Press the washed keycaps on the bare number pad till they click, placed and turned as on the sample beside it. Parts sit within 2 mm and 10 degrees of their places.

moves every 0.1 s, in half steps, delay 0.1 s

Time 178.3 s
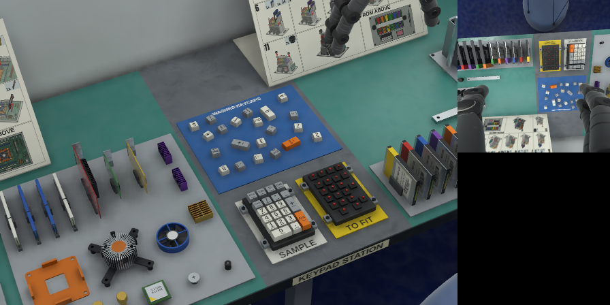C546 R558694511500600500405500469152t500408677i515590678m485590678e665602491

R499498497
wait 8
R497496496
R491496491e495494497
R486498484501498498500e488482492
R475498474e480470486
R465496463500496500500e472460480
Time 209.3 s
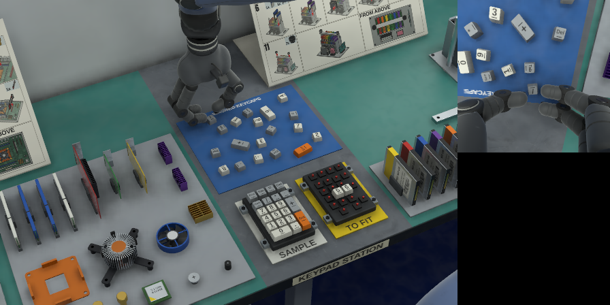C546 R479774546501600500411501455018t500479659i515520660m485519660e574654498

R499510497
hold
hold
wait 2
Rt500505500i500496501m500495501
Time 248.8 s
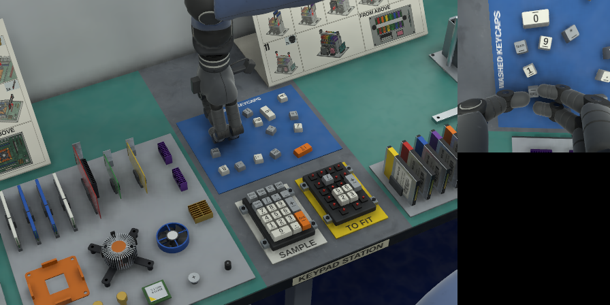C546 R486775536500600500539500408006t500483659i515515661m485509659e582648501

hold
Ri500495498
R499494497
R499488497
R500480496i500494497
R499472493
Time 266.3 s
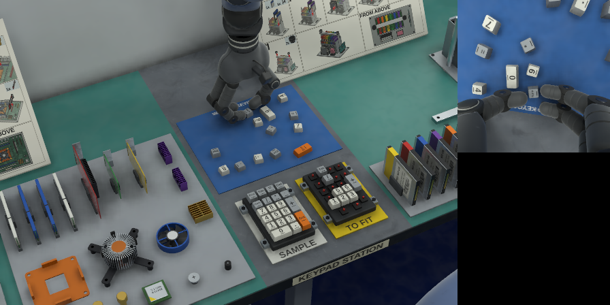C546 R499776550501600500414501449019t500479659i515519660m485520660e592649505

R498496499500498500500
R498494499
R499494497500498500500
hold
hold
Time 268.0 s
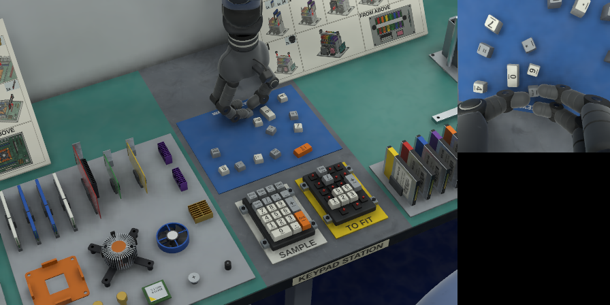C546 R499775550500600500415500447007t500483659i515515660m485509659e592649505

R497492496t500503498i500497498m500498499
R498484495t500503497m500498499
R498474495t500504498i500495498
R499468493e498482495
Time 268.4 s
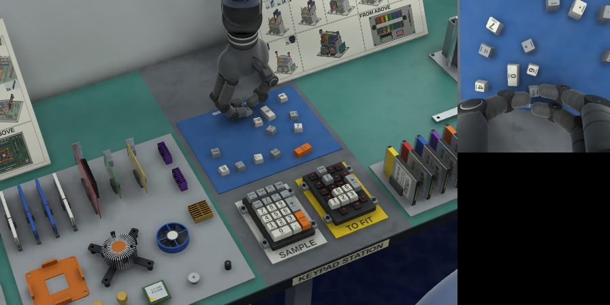C546 R499772550500600500415500447005t500484659i515516661m485506659e593647505

R505464485500494500500m500499500
R516466472501484498500i500494497m500499500
R529474450500468500500
R540480428500454500500
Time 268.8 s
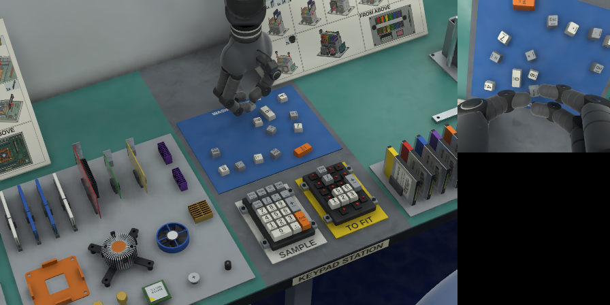C546 R503766544500600501423501436004t500484659i515516661m485505659e599639505

R550488413500444500500e554454500
R553492401498434499500
R554494395498430499500
R554496395498432499500
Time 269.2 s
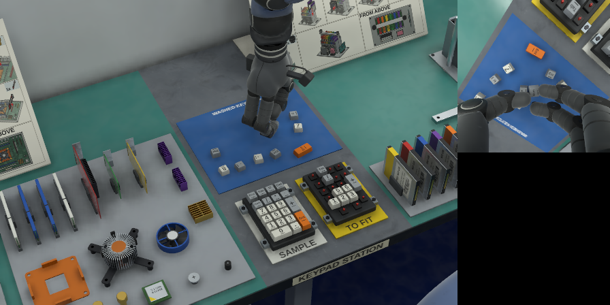C546 R513764526500600501455501411004t500484659i515516661m485505659e609630505

R557496394498432499500e540462491
R556498396496434498500e532462489
R551504400496440498500e526474493
R541508417498450499500
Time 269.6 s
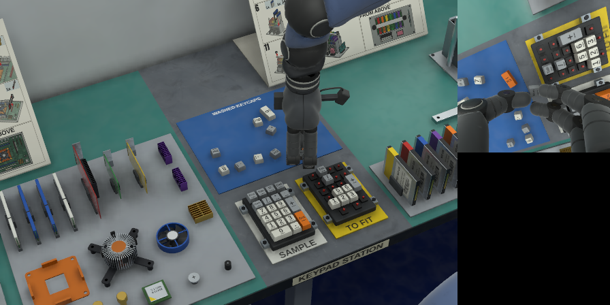C546 R528764501500600501510501400004t500484659i515516661m485505659e620619502

R527508440498462499500
R516502463498476499500
R506500483
hold
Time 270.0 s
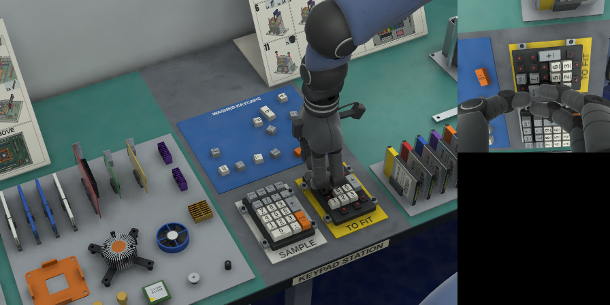C546 R532766492499600501529501404004t500484659i515516661m485505659e622618502

R499498497498500499500
hold
hold
R497502496t500503499i500493496
R496506494
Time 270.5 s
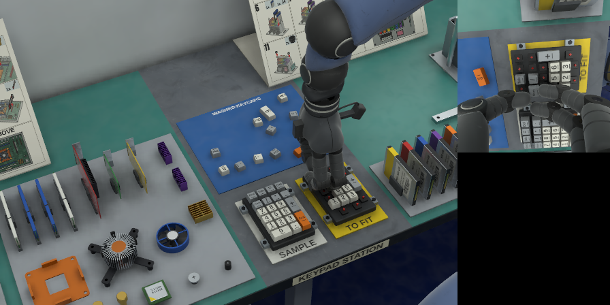C546 R533766492500600500529500404004t500484659i515516661m485505659e622618502

R497508496
R499508497
R499510497
R499510497
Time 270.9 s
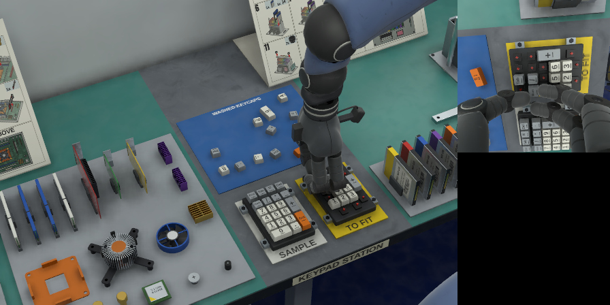C546 R532768492500600500529500404004t500483660i515515660m485505659e621620503

hold
R499500497
hold
hold
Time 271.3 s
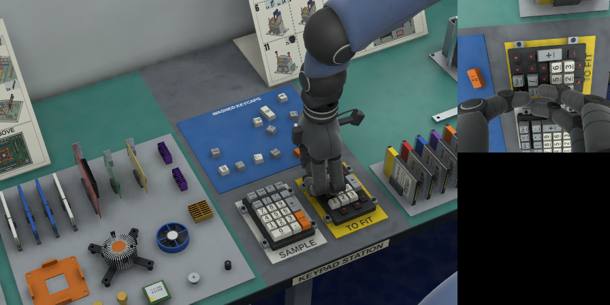C546 R532769492500600500529500404004t500483660i515515660m485505659e621621503

R499504497
R499506497
hold
R499504497
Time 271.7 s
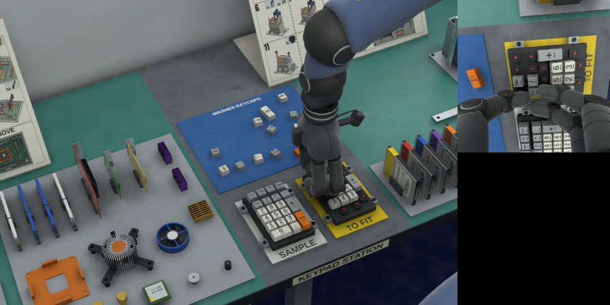C546 R532770492500600500529500404004t500483659i515515660m485505659e621621503

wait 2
R499502497t500503498i500496498
Rt500501500i500499500
R499500497t500499500i500501500m500501500
R499498497t500497500i500502500m500503500
R499494497t500496500i500504500m500504500
R499488497t500494500i500506500m500510501
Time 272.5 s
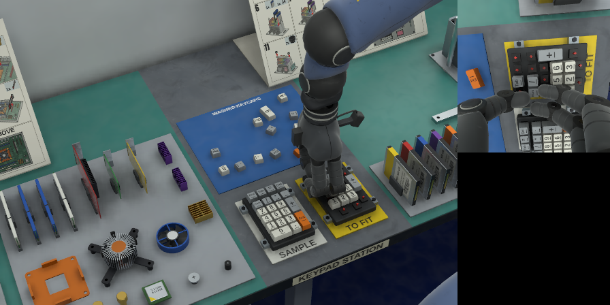C546 R532770492500600500529500404006t500482659i515516660m485506659e621621503

R499482497t500497499i500503500m500512501e501486494
R498480499t500499499e499486493
R496486498e499496497
Rt500501500e499504502
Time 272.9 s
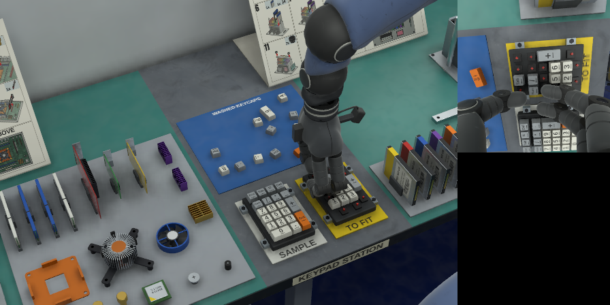C546 R532767492500600500529500404019t500478658i515520660m485518659e621618502

hold
hold
R495492511500506500500
R486488529500514500500
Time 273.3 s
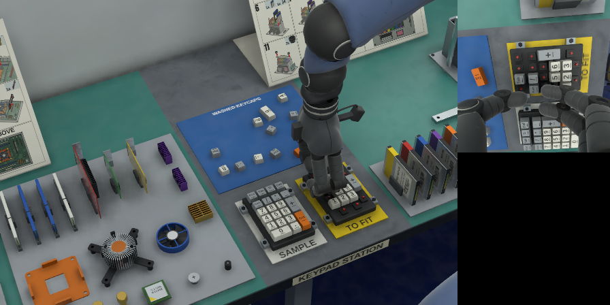C546 R532767492500600500529500404019t500479659i515520660m485519660e621618502

R473494556501526498500
R460502585501538498500
R453508609500548500500e470540512
R452514617502554501500e461546512
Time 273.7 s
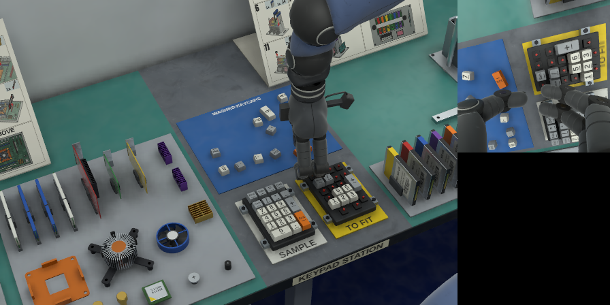C546 R526766504501600500510500401019t500479659i515520660m485519660e619622503

R457516610504552500500e461550512
R462518595504544500500e462548510
R473514565502530501500
R485508535502518501500
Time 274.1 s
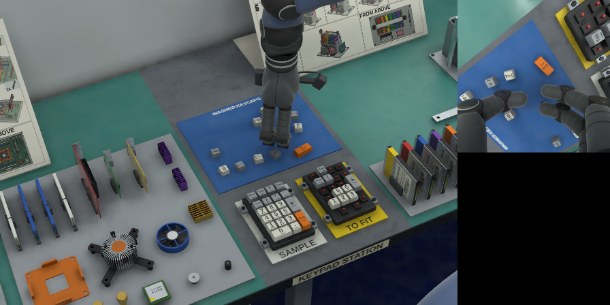C546 R516770529501600499472500404019t500479659i515520660m485519660e610631505

R493504514
hold
hold
hold
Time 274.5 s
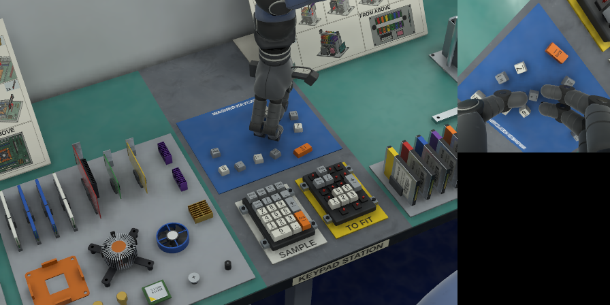C546 R514772534500600500465500406019t500479659i515520660m485519660e608635506

R499504497502502501500
R499512497
R499514497
R499514497
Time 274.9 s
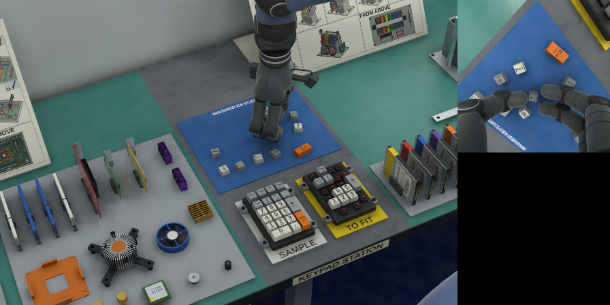C546 R514773534500600500464500407019t500479659i515520660m485519660e608636506

hold
hold
hold
hold
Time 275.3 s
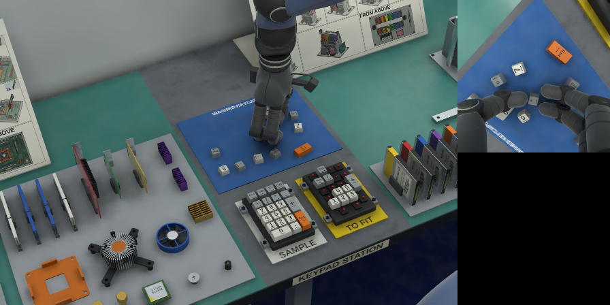C546 R514775534500600500464500407019t500479659i515520660m485519660e608637507

Rt500504500i500496500m500496500
Rt500505500i500495500
Rt500505500m500496500
Rt500504500i500495500m500496500
Rt500499500i500495500m500499500
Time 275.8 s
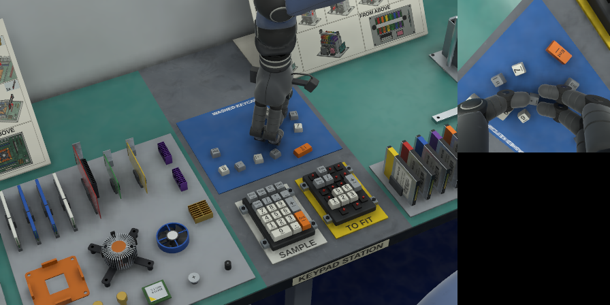C546 R514775534500600500464500407010t500483659i515516660m485516660e608637507

Rm500501500
Ri500495500
Rt500499500i500495500m500501500
Rt500501500i500499500
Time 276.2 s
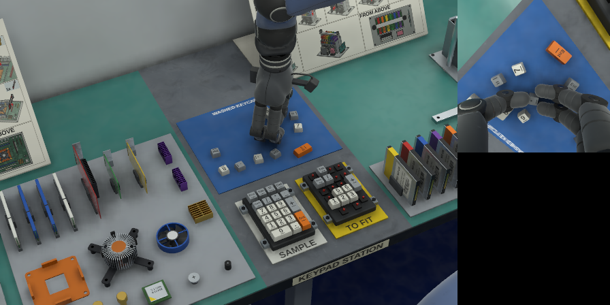C546 R514775534500600500464500407009t500482659i515510660m485516660e608637507

Rt500503499m500498499
Rt500504500i500498500m500497500
Rt500505500m500495500
Rt500501500i500499500m500499500
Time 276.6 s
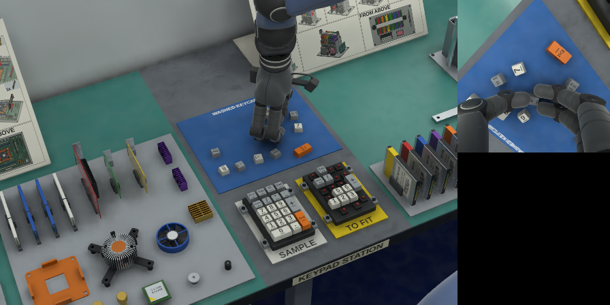C546 R514775534500600501464500407006t500484659i515508660m485516660e608637507

R497492496t500503498i500500499m500498498
R498486495t500503497i500499499m500497498
R500474496t500504497i500498499m500495498
R502466496t500504498
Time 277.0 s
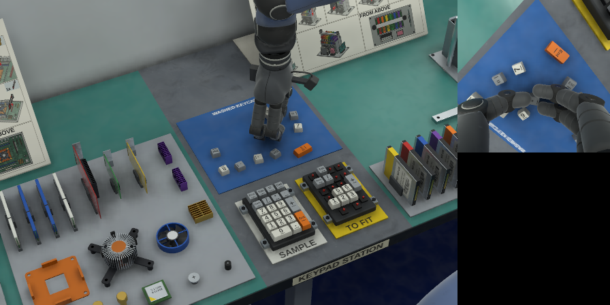C546 R514772534500600501464500407004t500485658i515507659m485517661e609635506

R505464489501494498500
R513466478501486498500m500494497e508472493
R529474459498472499500i500499500e526466493
R544484442498458499500e541464493
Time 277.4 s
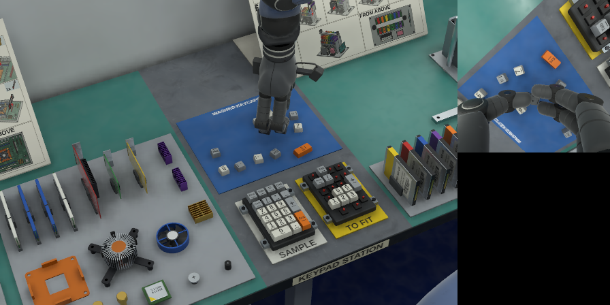C546 R518766529500600501475501403004t500485659i515506659m485517661e613628505

R557490430500446500500e548462493
R561494421500440500500
R563498417498438499500
R559500420498438499500
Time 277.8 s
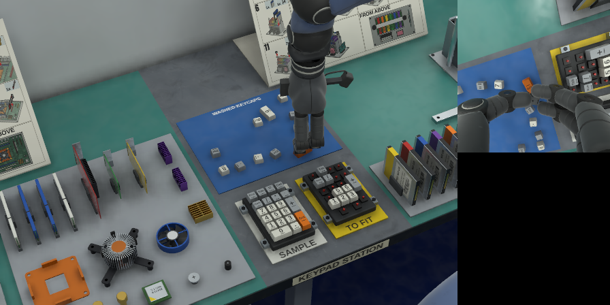C546 R530765515500600501513501401003t500485659i515505659m485517661e621621503

R557502425498444499500e552502503
R552504434498452499500e552516508
R536504453498466499500e531510504
R521500470499480497500
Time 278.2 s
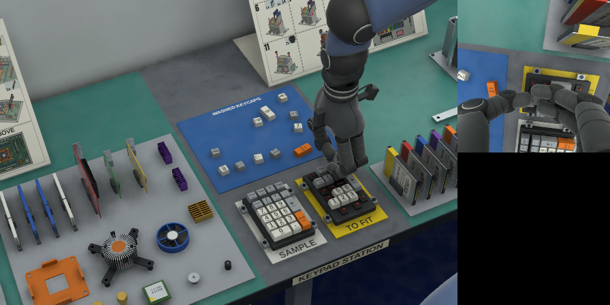C546 R544766499499600501553501415003t500485659i515505659m485517661e634619503

R507498486499492497500t500503499m500493496
hold
R499498497498500499500
hold
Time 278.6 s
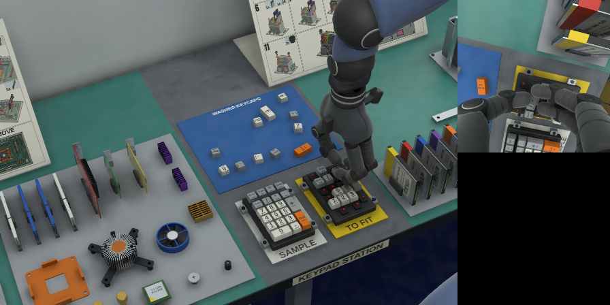C546 R545766498500600501556501417003t500485659i515505659m485516661e634618503

R498498499
R496502498500504500500
R495506496500508500500
R497508496
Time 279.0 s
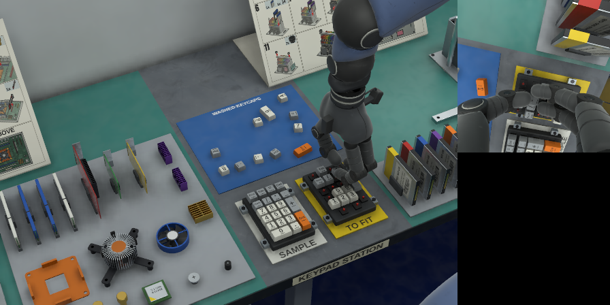C546 R545767498500600500555500416003t500485659i515505659m485516660e634619503

R497508496
R499508497
R498508499
hold
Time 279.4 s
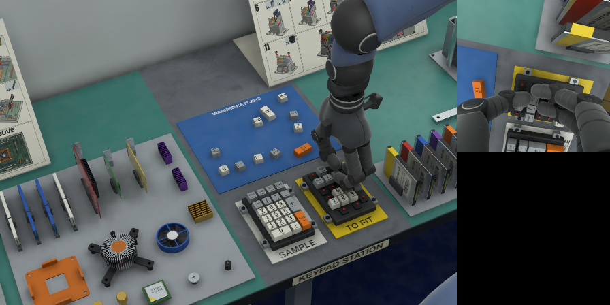C546 R544769498500600500553500415003t500485659i515505659m485516660e633621504

R499500497
hold
hold
R496498494500502500500
R495498493500504500500
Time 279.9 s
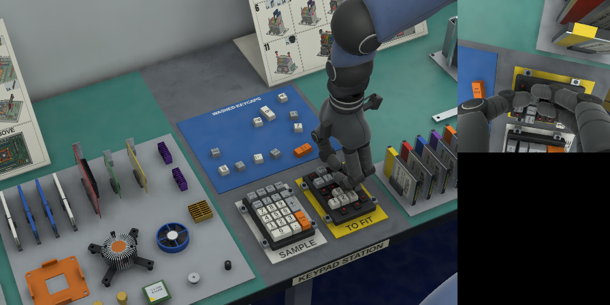C546 R544769498500600500553500415003t500485659i515505659m485516660e633621504

R494500495
hold
hold
R495500493500502500500
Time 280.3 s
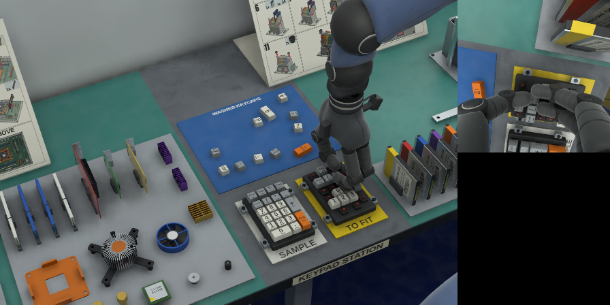C546 R544769498500600500552500414003t500485659i515505659m485516660e633621504

R493500492
R495502493
R496504494
Rm500495499
R496504494
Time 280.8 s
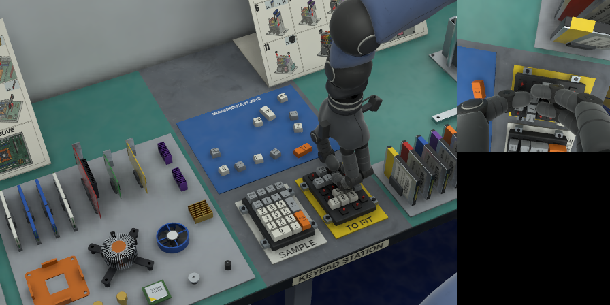C546 R544769497500600500551500414003t500484659i515505659m485515660e633622504

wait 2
Rt500503499m500498499
R496502494t500500499m500499500
R496500494t500498500i500502500m500501500
Rt500497500i500503500m500503500
R498494495t500496500i500505500m500505500
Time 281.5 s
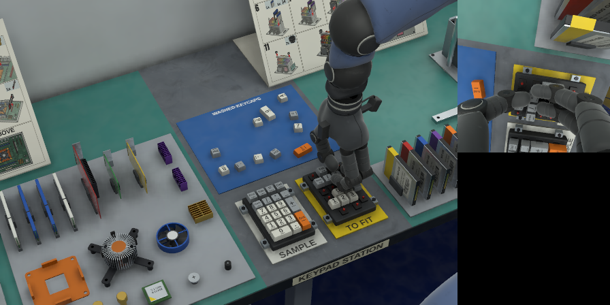C546 R543770497500600500551500414004t500483659i515505659m485515660e633622504

R499490497t500495500i500513501m500506500
R499486497i500513501m500503500
R499484497t500499499i500509501m500500501
R499488497i500504501m500499500
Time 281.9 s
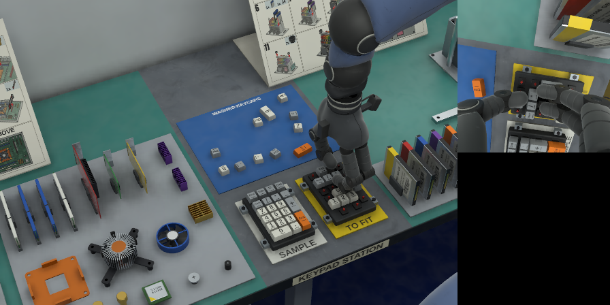C546 R543768497500600500551500414017t500478659i515515659m485521660e633621504

hold
hold
hold
R505496485495502496500
R511496472488502492500
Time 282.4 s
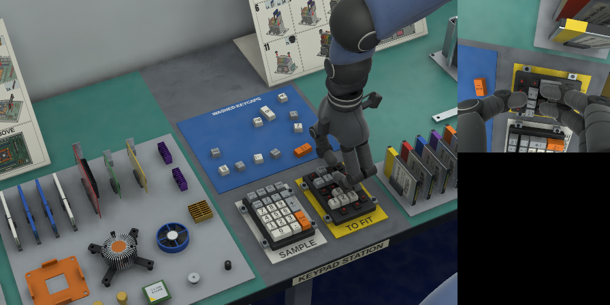C546 R543767497500600500551500414018t500479658i515519660m485520660e633620504

R508500479e495504502
R502506492e495504502
R499510497
R499510497
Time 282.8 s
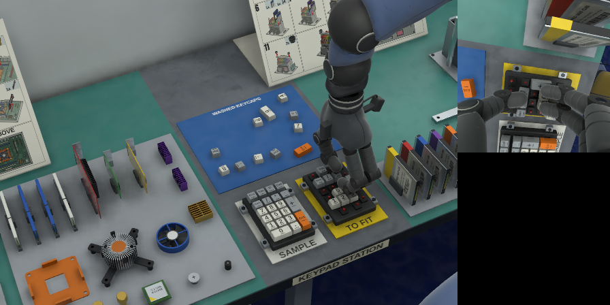C546 R545768493503600495550494414018t500479658i515519660m485520660e632620504

R499506497
Rt500500501
hold
Rt500499502
R500500496
R500492496t500499502
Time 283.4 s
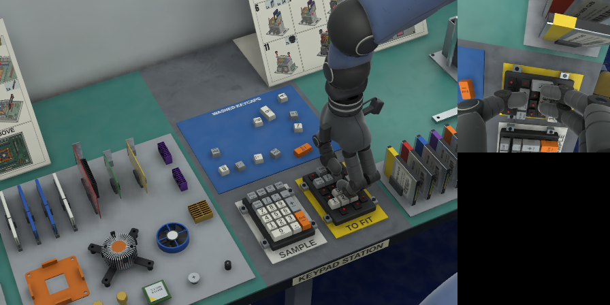C546 R545769493503600495550494414018t500479658i515519660m485520660e632621504

R499484497502498501500
R491482509505498503500
R483486525507498504500t500500499
R466500555507496504500
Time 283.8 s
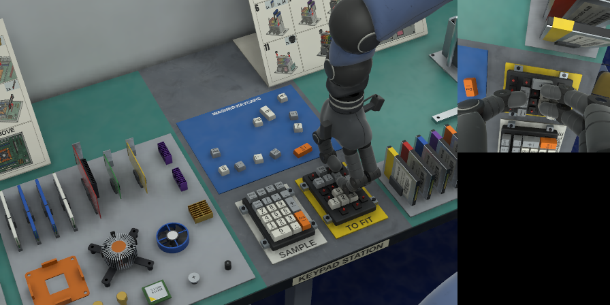C546 R545767494502600497551496414019t500478659i515519660m485520660e633620504

R452514579505494503500e465518507
R444522591502492501500e450522507
R444522586502492501500
R457516564502494501500
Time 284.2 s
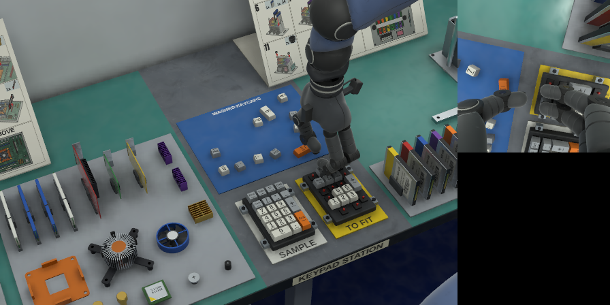C546 R533770512501600499555499417019t500478658i515519660m485520660e622624505

R478508536
R492502516504498502500
hold
hold
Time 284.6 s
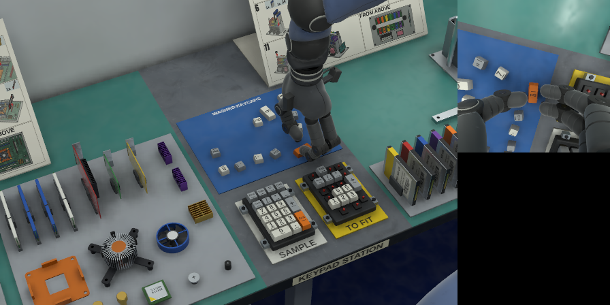C546 R529772520500600500557500418019t500478658i515519660m485520660e620626505

hold
R497504496500502500500
R498512495
R500516496
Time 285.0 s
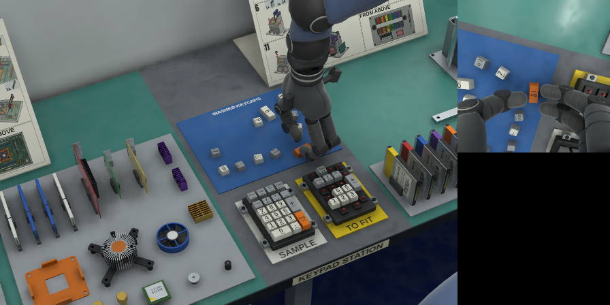C546 R529772520500600500557500418019t500478658i515519660m485520660e620626505

R499514497e502528510
R499508497e506526510
hold
hold
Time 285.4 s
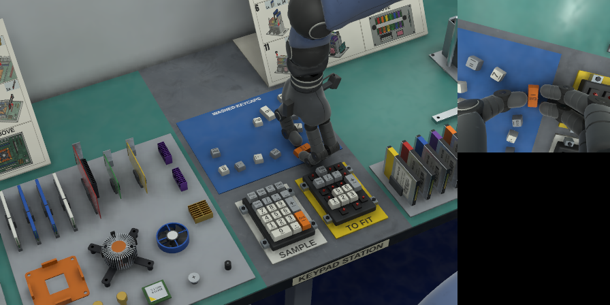C546 R529776520500600500557500418019t500478658i515519660m485520660e620630507

hold
hold
R496496498
R496494498
hold
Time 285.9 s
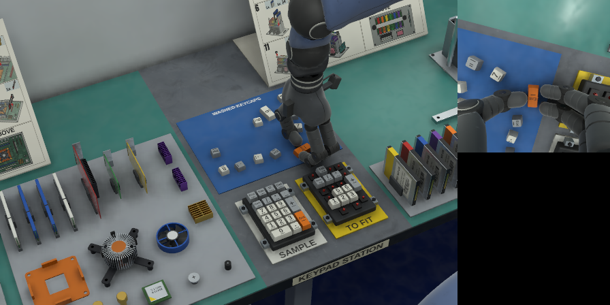C546 R529776519500600500557500418019t500478658i515519660m485520660e620630507

hold
hold
Rt500505500i500495500m500495500
hold
Rm500495500
